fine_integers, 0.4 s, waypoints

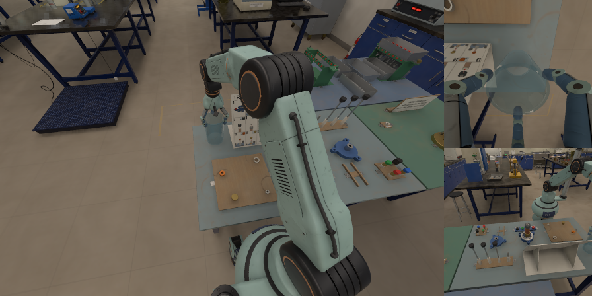R 588 149 184, 0 1 -100, 50 87 0, 93, tips 0 -56 147, 47 27 147, -46 26 146. Base. Camera 41 198 718, 56 -9 -82, -16 -99 0
58786,14864,18367,-8040,-30349,-74,9302,0,-5568,14652,4749,2706,14665,-4614,2646,14643,0,0,0

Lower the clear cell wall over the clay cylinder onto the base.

45762,9112,22707,-8025,-30317,-37,7813,0,-4033,14532,2561,1494,14362,-2445,1432,14324,-2,2,0
